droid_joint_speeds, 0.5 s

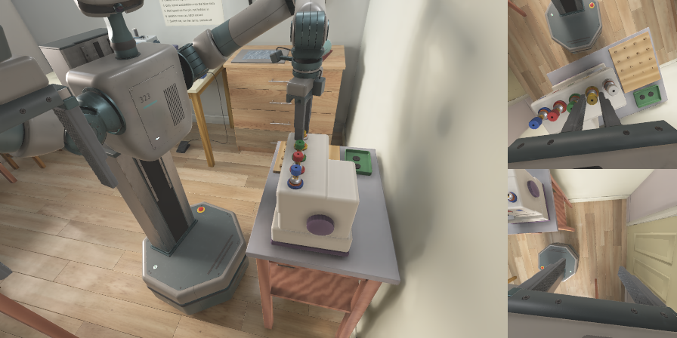R joints -2 123 30 107 -50 102 -149, 404 -447 472, 0 0 -100, 0 -100 0, 128. L joints 120 25 -106 104 -64 82 71, 548 77 299, 0 0 -100, 5 100 0, 32. Torso joints 625. Base. Camera 710 -507 693, -37 66 -66, 90 43 -7

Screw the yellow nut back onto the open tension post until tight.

[0.00, 0.00, 0.00, 0.00, 0.00, 0.00, 0.00, 0.00, 0.21, -0.08, -0.31, -0.01, 0.19, -0.24, 1.82, 0.75, 0.002, 0.000, 0.000, 0.000]
